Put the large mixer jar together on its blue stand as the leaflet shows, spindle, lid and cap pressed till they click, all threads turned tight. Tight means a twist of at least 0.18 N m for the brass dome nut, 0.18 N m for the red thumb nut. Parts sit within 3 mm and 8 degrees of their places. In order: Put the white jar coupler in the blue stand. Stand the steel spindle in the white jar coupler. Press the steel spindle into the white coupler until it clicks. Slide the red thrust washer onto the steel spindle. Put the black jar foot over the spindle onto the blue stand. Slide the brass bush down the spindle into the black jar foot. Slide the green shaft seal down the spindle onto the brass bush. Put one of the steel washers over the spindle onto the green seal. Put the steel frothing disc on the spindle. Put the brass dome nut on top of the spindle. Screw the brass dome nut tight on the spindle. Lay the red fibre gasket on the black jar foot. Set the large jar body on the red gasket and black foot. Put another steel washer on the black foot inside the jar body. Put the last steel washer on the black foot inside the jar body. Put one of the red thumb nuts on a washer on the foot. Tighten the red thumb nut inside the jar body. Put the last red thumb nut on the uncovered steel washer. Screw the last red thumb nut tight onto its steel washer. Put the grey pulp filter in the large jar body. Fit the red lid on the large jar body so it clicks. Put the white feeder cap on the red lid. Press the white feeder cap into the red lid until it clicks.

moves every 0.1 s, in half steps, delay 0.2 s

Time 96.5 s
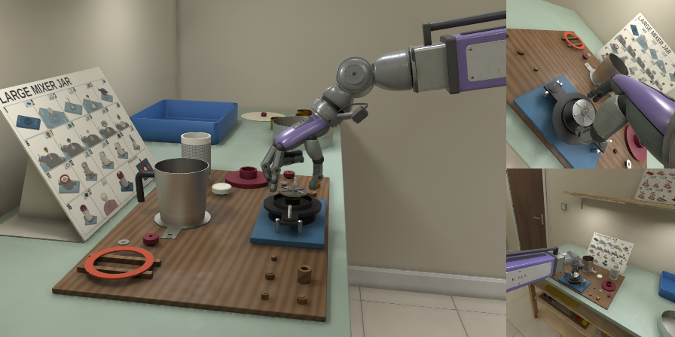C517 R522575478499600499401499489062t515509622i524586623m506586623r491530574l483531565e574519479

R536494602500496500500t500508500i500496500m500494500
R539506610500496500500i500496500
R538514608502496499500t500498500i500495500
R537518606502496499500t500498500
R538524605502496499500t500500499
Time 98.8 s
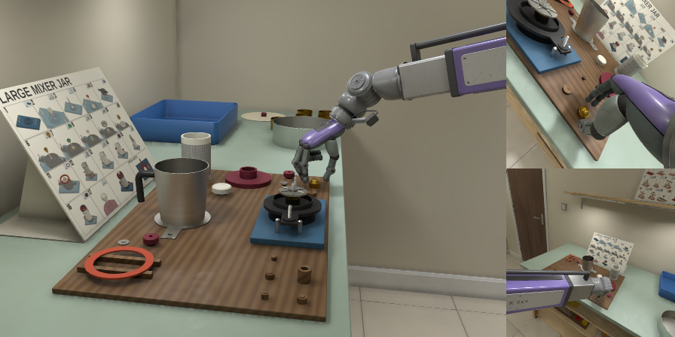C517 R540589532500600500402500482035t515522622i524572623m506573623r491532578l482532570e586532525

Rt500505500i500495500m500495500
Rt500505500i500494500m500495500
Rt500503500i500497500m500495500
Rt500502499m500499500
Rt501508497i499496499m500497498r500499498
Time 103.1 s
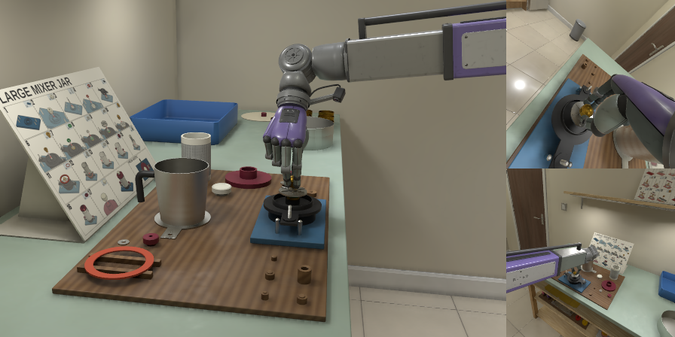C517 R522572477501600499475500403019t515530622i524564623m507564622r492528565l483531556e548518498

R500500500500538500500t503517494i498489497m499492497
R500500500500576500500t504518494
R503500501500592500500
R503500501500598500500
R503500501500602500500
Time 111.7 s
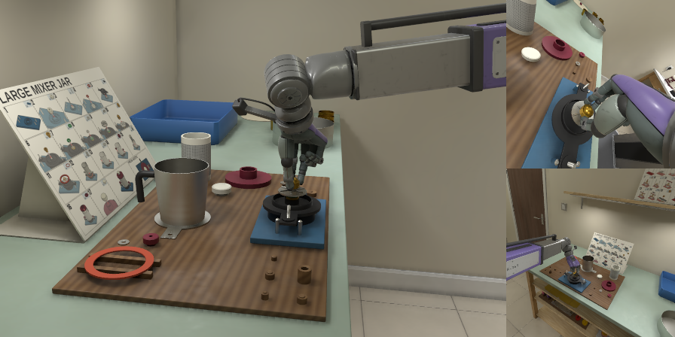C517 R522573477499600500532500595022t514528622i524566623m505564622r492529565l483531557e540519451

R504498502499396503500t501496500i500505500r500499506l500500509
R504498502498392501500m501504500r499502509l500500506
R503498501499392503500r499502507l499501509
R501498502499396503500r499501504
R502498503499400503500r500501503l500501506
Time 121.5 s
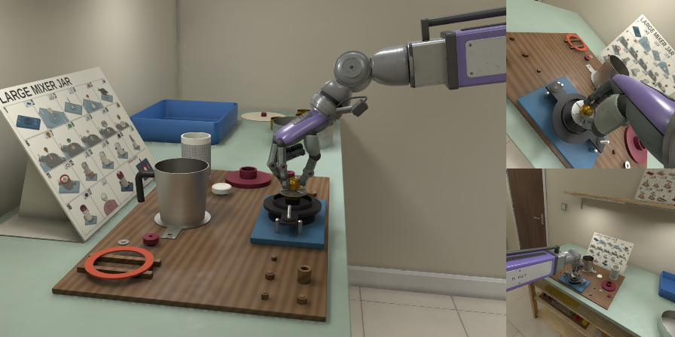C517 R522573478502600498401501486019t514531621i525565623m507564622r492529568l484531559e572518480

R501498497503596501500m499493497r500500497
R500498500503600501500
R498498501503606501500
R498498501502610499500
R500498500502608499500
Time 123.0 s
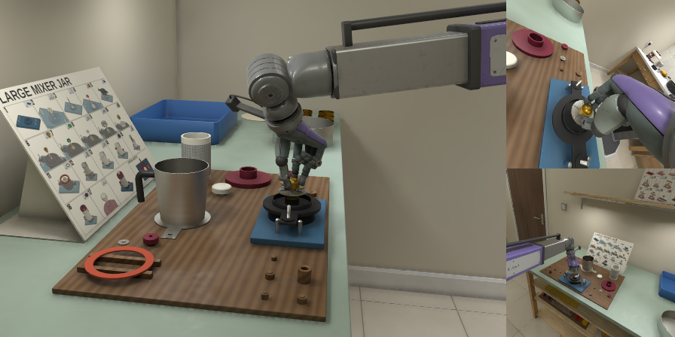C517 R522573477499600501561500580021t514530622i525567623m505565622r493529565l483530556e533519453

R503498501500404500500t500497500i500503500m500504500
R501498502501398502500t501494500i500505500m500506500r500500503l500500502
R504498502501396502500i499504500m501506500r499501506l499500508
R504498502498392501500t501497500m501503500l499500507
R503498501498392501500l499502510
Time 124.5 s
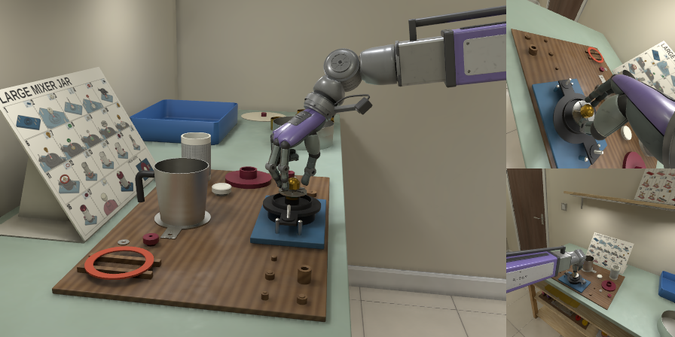C517 R522573477501600500415501447034t515523622i524572623m507572622r491532578l482532570e569518486

R500498500497402499500
R501498502499408498500
R501496502498428497500
R500496500498462497500
R500498500
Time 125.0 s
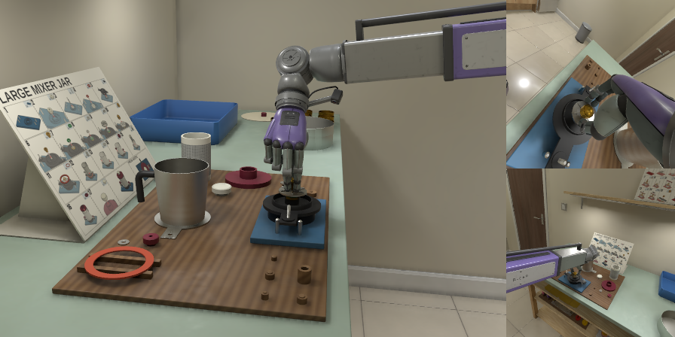C517 R522573478501600501489501401034t515523622i524572623m507572622r491532578l482533570e547519497

hold
hold
R501498502t500503500i500494499m500498500
R502498503t500506500i500492499m500494500
R502498503500502500500t500509501i500493500m500491501
Rt500504500m500496500
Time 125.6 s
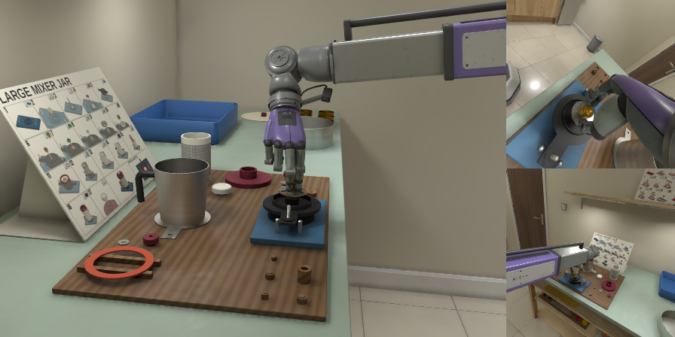C517 R522573478502600500499500400032t515524622i524571623m507572622r491532578l482533570e541519498

Rt500499500i500503500m500496500
Rt501506498i499496499m500497499r500499499
Rt502513496i499492498m499494498r500499496l501499497
R502498499500506500500l502499496
R502498499500536500500i499494498r500499496
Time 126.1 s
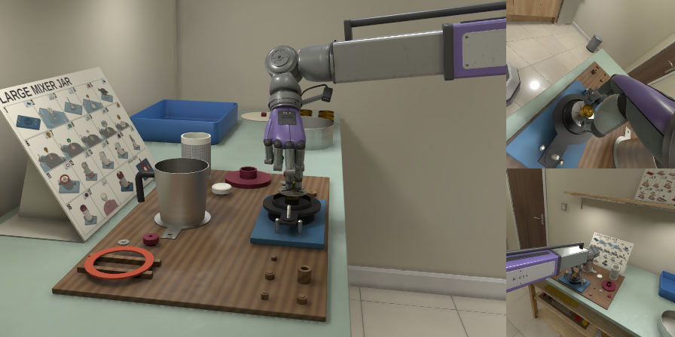C517 R522573478502600500498500400023t515528622i524566623m507565623r491531578l482533570e542519498

R503498501500570500500t501513496i499493499m500493498r500499496l502499496
R504498502501590502500t501514496m500493497r500499496l501499496
R503498501501596502500t501516495i499492499m500492497r500499496l501499496
R503498501499602503500t502517494i498490498m500491496r500499496l501499496
R503498501501606502500t502518494r500499496l501500497
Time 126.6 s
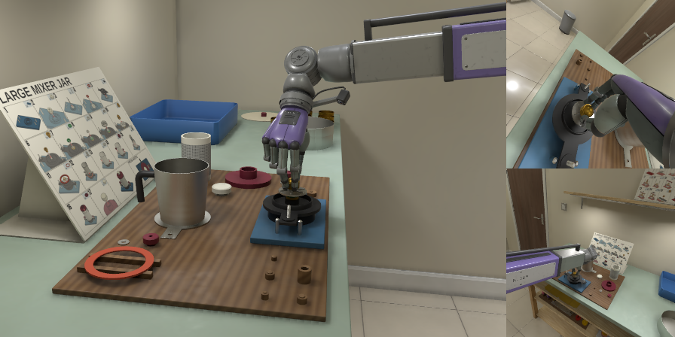C517 R522573478502600500464500407020t515530622i524565623m506565623r492530574l483531565e553519496

R503498501501606502500r500499496l501500497
R503498501501606502500i499492498r500499496
R503498501501602502500
R502498499501596502500r500500496l500501499
R502500499501596502500
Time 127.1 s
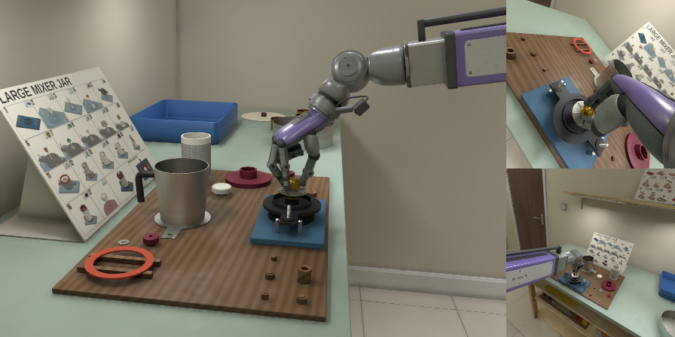C517 R522573478501600498401501487019t514530622i524564623m506564623r492528568l484530559e573518480

R500500500503596501500
R500498500503600501500
R498498501503606501500
R498498501502608499500t503517494i498491498r500501497
R499498503502608499500
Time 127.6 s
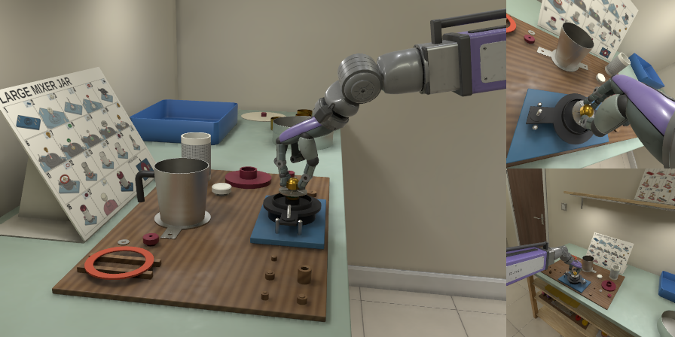C517 R522573477499600498429501570019t514530622i524564623m506565623r492528565l483531557e570518461

R501498502502606499500
R501498502501604497500
R500498500501600497500
R500498500501594497500
R501498502501578497500t502512496i499494499m500494498r500500499l500500501
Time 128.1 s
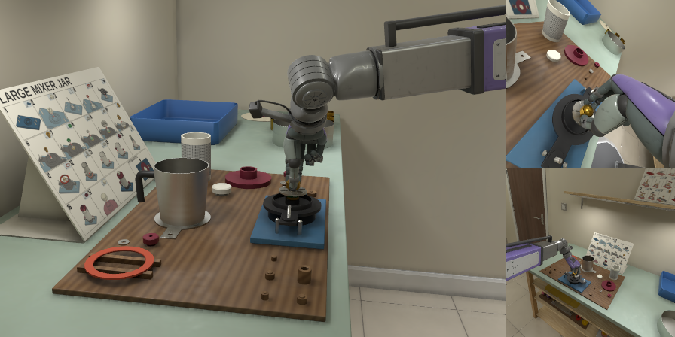C517 R522573478497600500520501598019t515530622i524564623m506565623r492529564l483531557e547519451

R501498502501542497500t500503500i500499500m500499500r500500499l500500501
R501498502499500498500t500499500i500501500m500501500r499500500l501500500
R502498503499454498500r499500500l501500500
R504498502500424500500t500500499i500501500m500501500r500500499
R503498501500408500500t500499500i500501500m500501500r500500499
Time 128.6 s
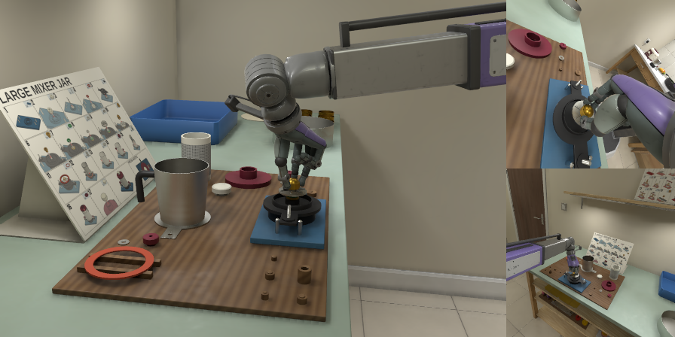C517 R522573477498600501565500576021t515529622i524565623m506566623r492529564l483531557e533519454

R503498501500402500500t500497500i500504500m500504500
R503498501501398502500t500494500i500506500m500506500r500500503l500499504
R503498501501396502500t500495500m500504500l500500508
R503498501501390502500t500498500r499501509l500500506
R504498502498392501500l500502509
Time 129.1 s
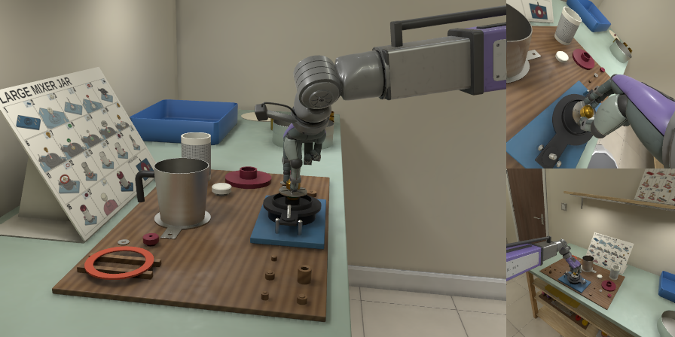C517 R522573478499600500487500599029t515525622i524569623m506570623r492529565l483531557e554519452

R504498502498394501500r499501504
R501498502499400503500r500501503l500501505
R501498502499402503500r500501503l500501503
R502498503499406503500
R500498504497404502500l500501502
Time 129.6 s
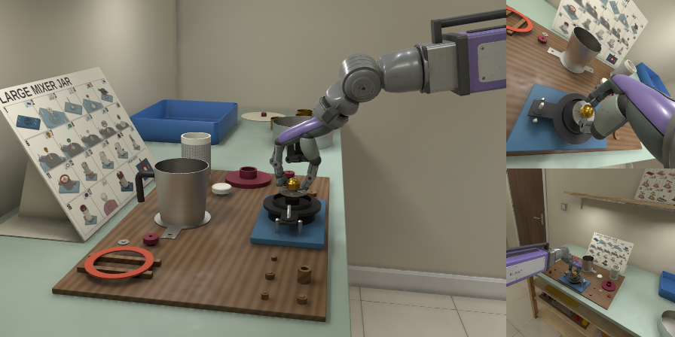C517 R522573477501600499414501552033t515523622i524572623m506572623r491530575l482531567e573518466

R499498503498398501500l500501502
R499498503498396501500
R501498502496394500500
R498498501496394500500
R498498501497398499500
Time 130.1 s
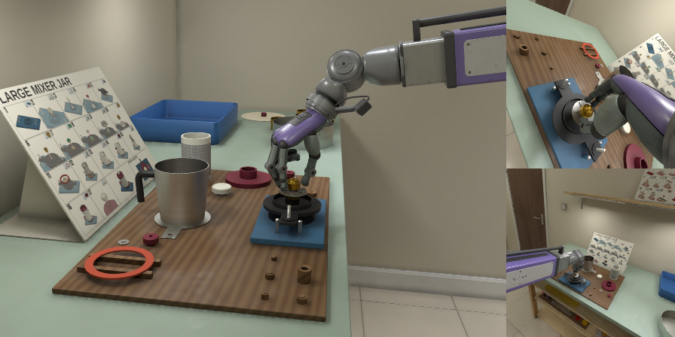C517 R522573478501600500411501455033t515523622i524572623m506572623r491531578l482533570e568518486

R500498500499402498500
R501498502499406498500
R501498502497426499500
R500498500497464499500
R500498500499490498500
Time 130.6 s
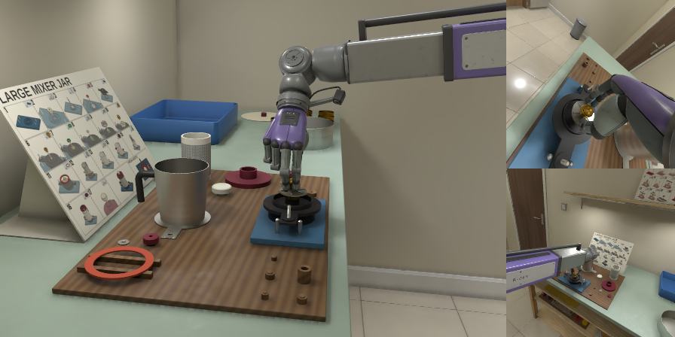C517 R522573478501600501484501401033t515523622i524572623m506572623r491531578l482533570e546519498

hold
hold
R503496501t500504500i500494500m500497500
R503496501500502500500t500505500i500493500m500495500
Rt500505500i500492500m500495500
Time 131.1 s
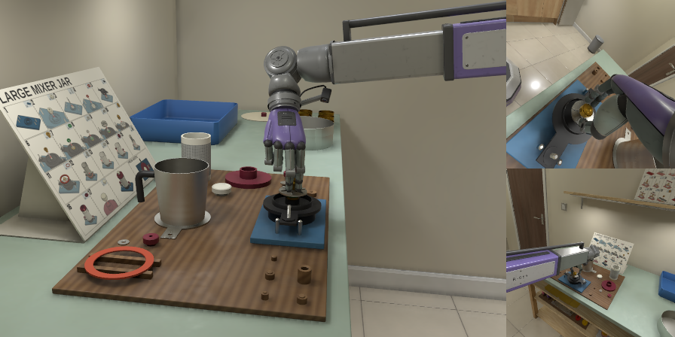C517 R522573478502600500500500400033t515523622i524572623m506572623r491531578l482533570e541519498

Rt500505500i500495499m500495500
Rt500504500i499497500m500495500
Rt500503499i499497499m500499499
Rt501508497i499493499m500497498r500499497l501499499
R503498501500506500500t502513495i499491498m500495497r500499496l501499496
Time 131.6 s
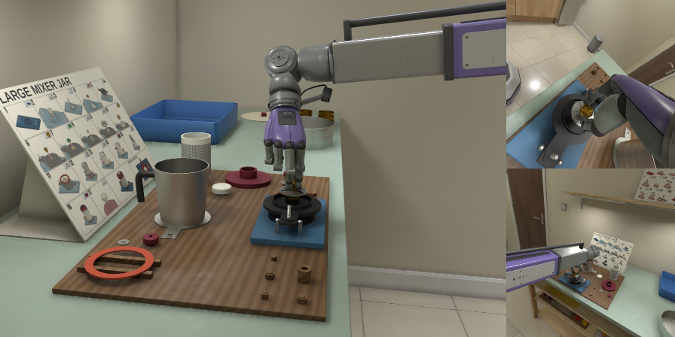C517 R522573478502600500499500400021t515528623i524565623m506565623r491531578l482533570e541519498

R503498501500538500500m500495498r500499496l502499496
R503498501500572500500r500499496l502500496
R503498501500590500500t502513496i498491498m500495498r500499496l502500496
R503498501501596502500t503515495i498490498m500494498r500499496l501499496
R503498501501602502500t503516495i498489498m499493498r500499496l501499496
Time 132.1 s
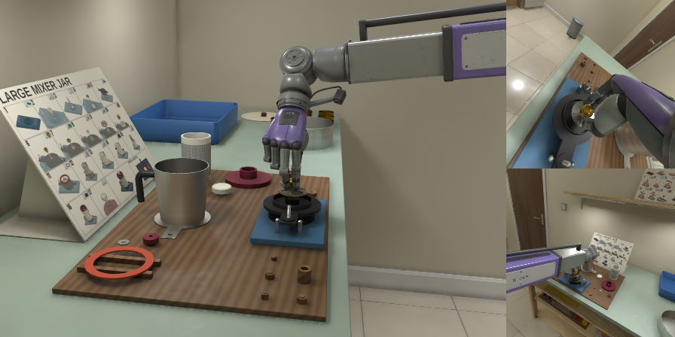C517 R522573478502600499464500407019t514530621i524564623m506564622r492530574l483531565e549519498

R504498502501604502500t503517494r500499496l500499496
R503498501501606502500r500499496
R503498501501606502500t504518494r500499496l500500498
R503498501501602502500r500500496l500501498
R502498499501598502500
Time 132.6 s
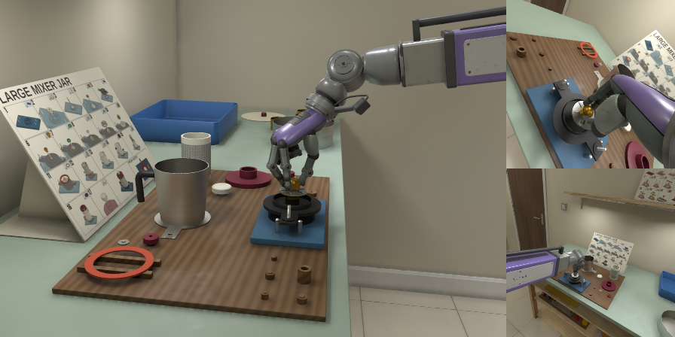C517 R522573478502600498406501467018t514530621i524563623m505564622r492528569l483530559e570518485

R502500499503596501500
R502500499503598501500r500500497
R500498500503600501500
R500498500503606501500
R501498502503610501500
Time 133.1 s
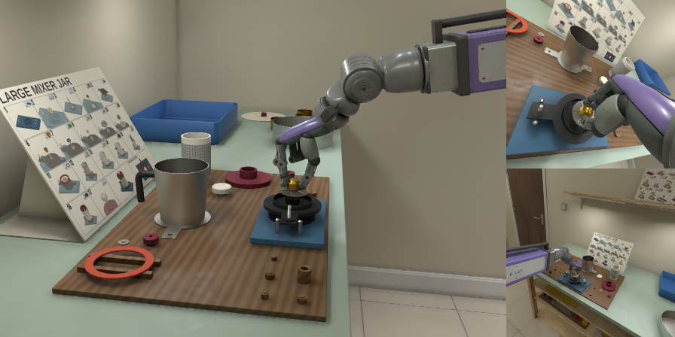C517 R522573477500600497417501555018t514530622i524563623m505564622r492528565l483531557e572518464

R501498502502610499500
R500498500502608499500
R498498501501604497500
R500498500501600497500
R501498502501594497500
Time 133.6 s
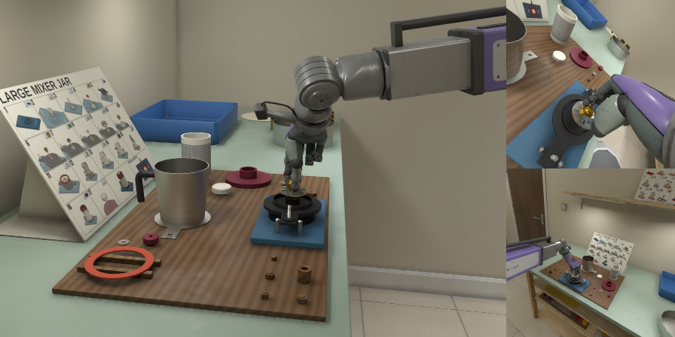C517 R522573477497600500511500599018t514530622i524563623m505564622r492528564l483531556e552519451

R501498502501580497500t503512496i498493498m500496498
R501498502499542498500t501503500i500498500m500499500r500500499
R501498502499500498500t500499500i500501500m500501500r500500501
R501498502500456500500r499500500
R503500501500426500500t500500499i500501500m500501500r500500499
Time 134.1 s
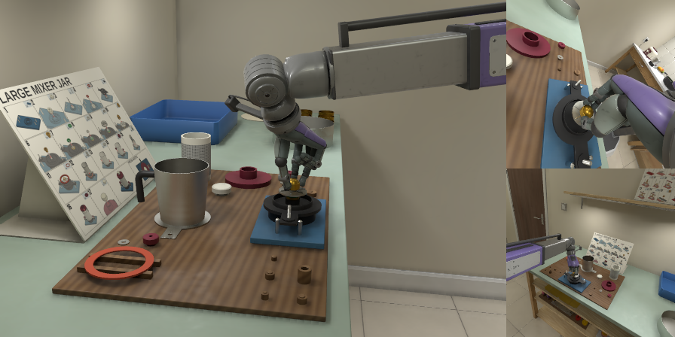C517 R522573477499600501567500574020t513529622i524563623m505564622r492528564l483531556e532519454

R503498501500410500500t500499500i500501500m500501500r500500499
R503498501500404500500t500497500i500504500m500504500
R503498501500400500500t501494500i500509500m500507500r500500503l500500505
R504498502501396502500t501495500i499507500r499502509l499500506
R504498502499394503500t501498500m501503500
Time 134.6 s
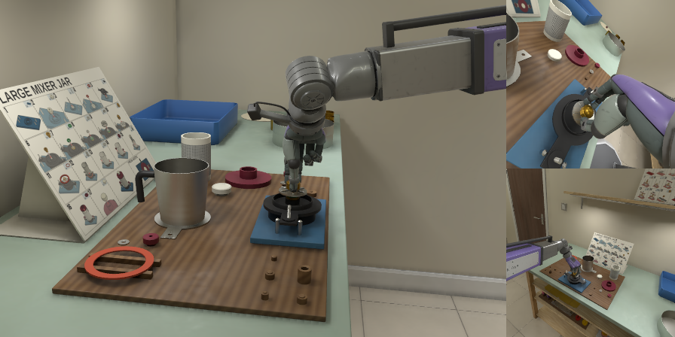C517 R522573477499600500509500600024t514527622i524565623m505567623r492528565l483531557e549519451

R503498501498394501500r500501505l500501508
R503498501499396503500r500502505
R504498502499398503500l500501506
R502498503499400503500i500499500l500501502
R500498504499404503500r500500501l500501502
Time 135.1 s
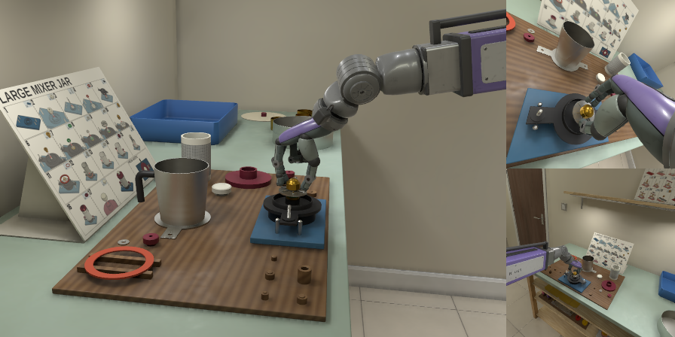C517 R522573477500600499417501556035t515523622i524572623m506572623r492530576l482532567e571518462

R500498504498404501500l500500502
R499498503498398501500
R498498501497396502500
R500498500496396500500
R501498502497398499500
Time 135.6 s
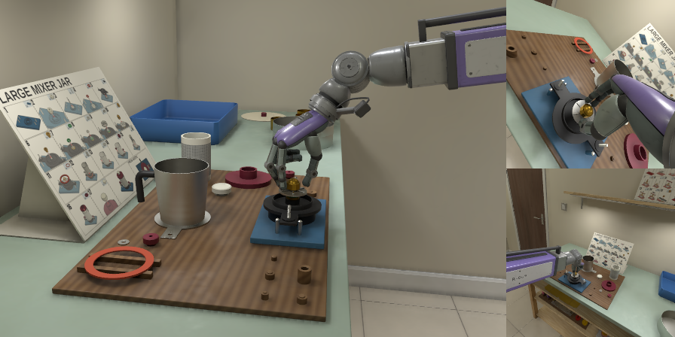C517 R522573478501600500406501467034t515523622i524571623m506572623r492531578l482532570e572518482

R499496503497402499500
R498496501497406499500
R501498502497410499500
R501500502499436498500
R501498502499470498500
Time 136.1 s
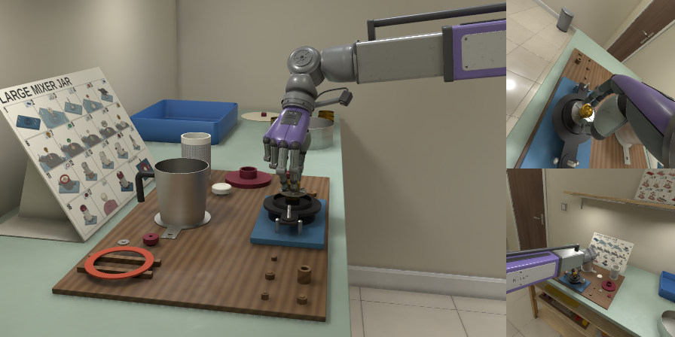C517 R522573478501600500469500405034t515523622i524571623m506572623r492531578l482532570e552519497

hold
hold
Ri500498500
R500498500t500504500i500494500m500497500
R500498500500502500500t500507500i500492500m500493500
R502498499t500510500i500493499m500491500
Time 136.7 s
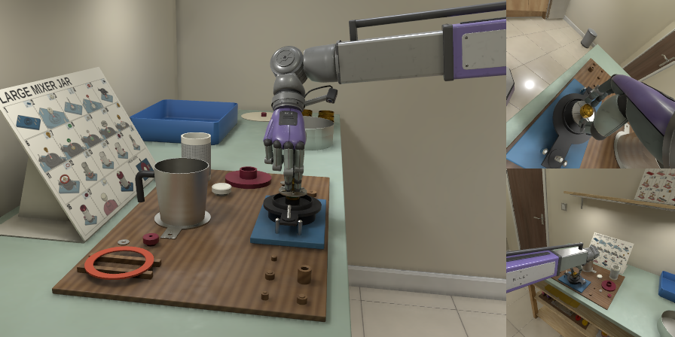C517 R522573478502600500490500401033t515523622i524570623m506572623r492531578l482532570e544519498

Rt501503499m500499500
Rt501507498i499494499m500500499r500499496l501500498
Rt502512495i499491498m500497497l501499496
Rt502509497i499493499m500498499r500499496l502499496
R501498502500506500500i499491498m500497499r500499496l502499496
